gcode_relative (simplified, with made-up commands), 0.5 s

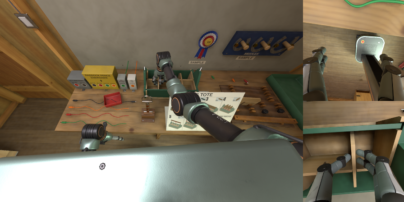R 639 -92 112, 3 5 -100, 9 99 5, 12, tips 0 -15 145, 12 14 146, -12 14 147. L 251 255 28, 0 0 -100, 0 -100 0, 126, tips 0 75 145, 12 -74 147, -12 -74 147. Base. Camera 120 -3 742, 50 -3 -87, -6 -100 0

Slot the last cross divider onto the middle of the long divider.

T1 G91 G1 X-20.0 Y-68.1 Z54.2 A-2.2 B-5.4 C-10.0 S31.8
T1 M100 (thumb) 0.0 -4.4 0.0
T1 M100 (index) 0.0 3.8 -0.1
T1 M100 (middle) 0.0 4.3 -0.1
